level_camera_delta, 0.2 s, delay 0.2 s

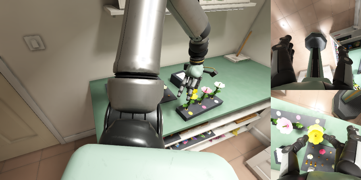R 303 416 488, 15 98 -15, -76 1 -65, 39, tips 0 -30 145, 23 88 140, 0 27 146, -23 94 137. L -434 311 -88, 0 100 0, 7 0 100, 126, tips 0 76 145, 23 -74 147, 0 -74 147, -23 -74 147. Base. Head -86 41. Camera 604, 0 65 76, 100 0 0

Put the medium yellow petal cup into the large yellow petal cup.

R504501496501500499485t500505499i500500500m500493498r500500500 L500500500 B500500500
